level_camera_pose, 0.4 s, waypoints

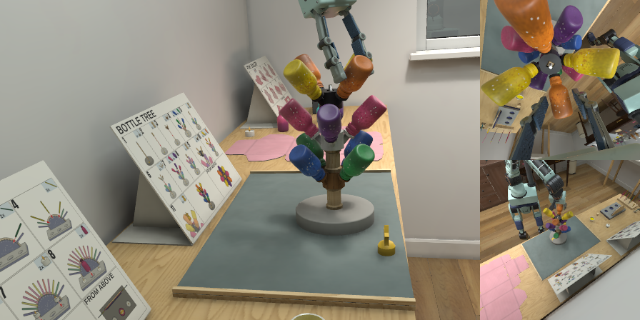R 206 114 956, 23 90 -36, 85 0 53, 60. Base. Camera 458, -2 28 96, 100 8 0
R551529489523590464585500553060 B500500500

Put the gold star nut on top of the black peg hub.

R552518487522591466588496548060
